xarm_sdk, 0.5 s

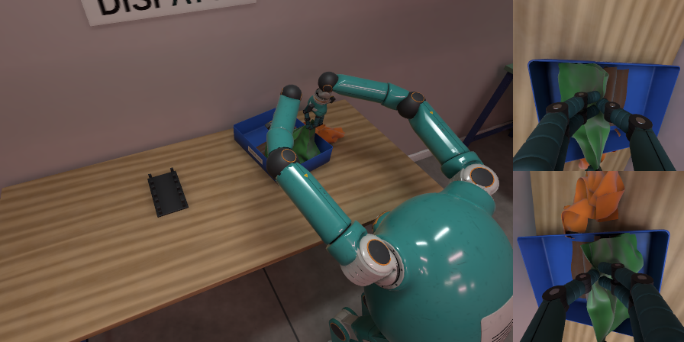R 668 -93 164, 26 -1 -97, -97 -2 -26, 0, tips 0 -8 146, 12 8 146, -12 7 147. L 665 75 166, 25 0 -97, 97 3 25, 0, tips 0 6 146, 12 -6 147, -12 -6 147. Base. Camera -88 677 977, 57 -39 -72, -55 -84 1
right.set_servo_cartesian([667.8, -93.5, 163.6, -165.0, -0.7, -89.0])
right.set_gripper_position(0)
right.move_thumb(0.0, -7.5, 145.6)
right.move_index(11.5, 7.5, 146.4)
right.move_middle(-11.5, 6.8, 146.6)
left.set_servo_cartesian([664.8, 75.1, 166.0, 165.6, 0.6, 91.3])
left.set_gripper_position(0)
left.move_thumb(0.0, 6.0, 146.1)
left.move_index(11.5, -5.7, 146.9)
left.move_middle(-11.5, -5.9, 146.7)
base.move(0.0, 0.0, 0.0)

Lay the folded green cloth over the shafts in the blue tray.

right.set_servo_cartesian([692.3, -96.5, 141.1, -162.1, -0.4, -89.0])
right.set_gripper_position(2)
right.move_thumb(0.0, 2.0, 141.1)
right.move_index(11.5, 1.2, 144.0)
right.move_middle(-11.5, 0.3, 144.0)
left.set_servo_cartesian([689.3, 77.6, 142.6, 162.6, 0.4, 91.3])
left.move_thumb(0.0, -4.3, 141.2)
left.move_index(11.5, 1.8, 143.9)
left.move_middle(-11.5, 1.2, 144.0)
